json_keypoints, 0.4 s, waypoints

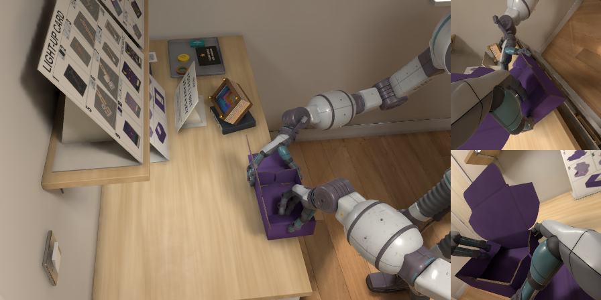R 634 -104 838, -3 87 -49, 100 5 2, 119, tips 19 -24 145, 30 141 144, 7 140 150. L 632 93 874, 41 9 -91, -6 100 8, 46, tips 21 -26 153, 30 -95 156, 5 -91 155. Base. Camera 945 945 2063, -9 -70 -71, -99 12 1
{"right": {"points": [637.7, -208.8, 896.9, 564.5, -107.6, 836.7, 703.3, -101.0, 839.4], "thumb": [18.7, -24.2, 144.9], "index": [30.5, 140.8, 143.9], "middle": [6.6, 140.2, 149.7]}, "left": {"points": [582.8, 81.5, 982.5, 630.3, 125.7, 876.2, 634.1, 59.7, 871.1], "thumb": [21.3, -26.0, 152.9], "index": [29.6, -94.8, 155.6], "middle": [5.5, -90.6, 154.7]}, "base": [0.0, 0.0, 0.000]}

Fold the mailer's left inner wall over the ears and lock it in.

{"right": {"points": [638.1, -208.4, 897.5, 564.5, -107.6, 837.2, 703.3, -100.8, 839.3], "thumb": [18.3, -6.0, 150.0], "index": [31.8, 125.2, 148.5], "middle": [4.1, 126.6, 152.0]}, "left": {"points": [586.6, 81.2, 972.3, 634.9, 124.8, 867.6, 638.9, 69.3, 861.3], "thumb": [21.3, -29.9, 152.9], "index": [29.9, -88.1, 154.5], "middle": [5.5, -84.6, 154.7]}, "base": [0.1, -0.1, 0.000]}
